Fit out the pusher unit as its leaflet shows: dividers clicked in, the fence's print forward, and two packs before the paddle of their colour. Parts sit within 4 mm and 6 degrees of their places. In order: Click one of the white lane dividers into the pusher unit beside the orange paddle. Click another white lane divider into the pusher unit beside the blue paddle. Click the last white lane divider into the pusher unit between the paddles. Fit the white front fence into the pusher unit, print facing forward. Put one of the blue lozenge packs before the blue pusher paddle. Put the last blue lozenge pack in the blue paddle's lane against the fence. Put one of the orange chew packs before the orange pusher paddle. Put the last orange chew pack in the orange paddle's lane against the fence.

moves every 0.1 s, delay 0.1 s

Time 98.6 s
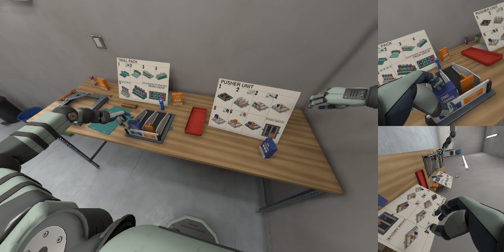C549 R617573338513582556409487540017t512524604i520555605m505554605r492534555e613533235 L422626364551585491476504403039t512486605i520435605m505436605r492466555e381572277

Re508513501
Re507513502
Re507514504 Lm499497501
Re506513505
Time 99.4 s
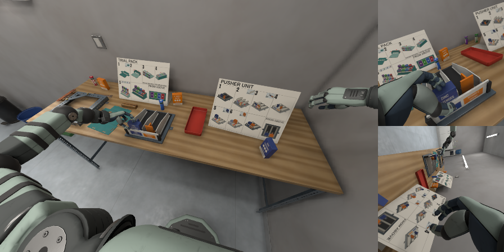C549 R617573338513582555409488540017t512524604i520555605m505554605r492534555e619544238 L422625364551585491476504403039t512486605i520435605m505435605r492466555e381572277

R499499500500500500500e502511509
Re502510507 Lm499496501
hold
hold
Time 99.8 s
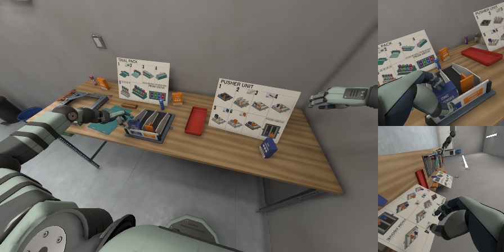C549 R617573338513582556409488540017t512524604i520555605m505554605r492534555e619547241 L421625364551585491476504403039t512486605i520435605m505435605r492466555e381572277

R494492499 L500490499500500500500
R488489500499502501500t500499500i500501500m500502500 L501476500m499495501
R485501500495513503500 L506463503501500500500m501500500
R486517499491525505500t500497500i500502500m500503500 L511457506501499499500m501503499
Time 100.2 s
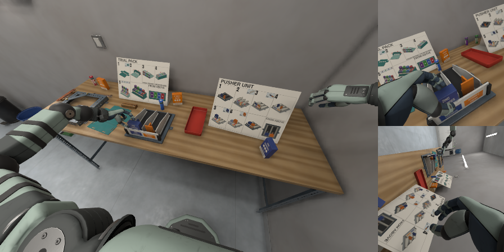C549 R615570338513583555410487541018t512524604i520555605m505554605r492534555e619546240 L422621363551585491476504403041t512486605i520435605m504432606r492466555e381571276

R489522499489531507500i500502500 L515454509502499499500
R492520501489533509500m500502500e500505506 L518454511504499498500
R494519502490533511500t500497500i500503500m500503500 L520454513505499498500
R495518501492533512500 L520456514506498498500e509492515
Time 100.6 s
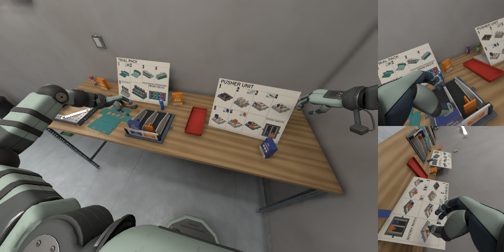C549 R610578338524591533437489577023t512522604i520557605m505557605r492534555e620549240 L428602368553585495478508403039t512486605i520435605m505434605r492466555e383567280

R495516501493533513500t501496500i500503500m500503500 L521455513506498497500
R496515500495533514500t501498500 L520458512505498497500
R498515499497533514500t500497500i500503500m500503500 L519462512505499498500
R498515499498534515500 L517469510504499499500
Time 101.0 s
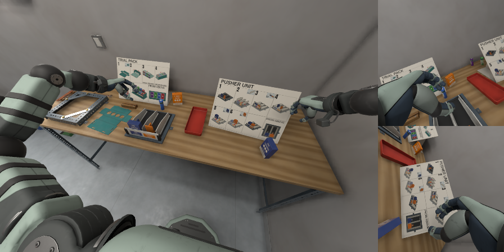C549 R608586338517598512483490598030t513518604i520560605m505560605r492534555e619548244 L437583374556583503481517403039t512486605i520435605m505434605r492466555e387563285

R498515499500533515500t500496500i500504500m500504500 L513479507
R498516499502533515500t500498500i500502500m500502500 L509487505
R499516498503534515500t500496500i499504500m500504500 L504493502
R498515497505533514500t500498500i499502500m500502500
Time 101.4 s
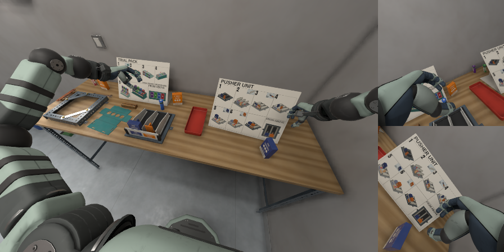C549 R607594338497600509541493591037t512515604i520564605m505564605r492534555e617549248 L443573378557582507482520404039t512486605i520435605m505434605r492466555e391558290

R498516497507533513500t500496500i500504500m500504500e494493508
R498517497509534512500t500498500i500501500m500501500e490486509
R498517497510534511500t500496500i500504500m500503500e487484512
R498519497511533510500t500498500i500501500m500501500e484484516
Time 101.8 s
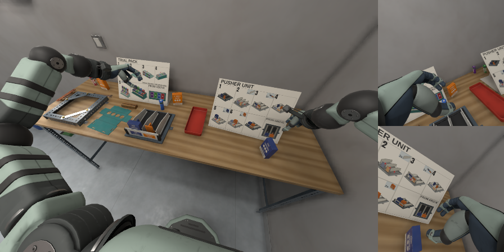C549 R605601337487596525580496559043t512512604i520567605m505567605r492534555e614544252 L442573378557582507482520404039t512486605i520435605m505434605r492466555e391558290

R498521497512533508500t500496500i500504500m500504500e479484523
R498523496513533506500t500499500i500501500m500501500e473486530
R498528497512529504500t500496500i500504500m500504500e470491533
R498531498509523503500e471498533
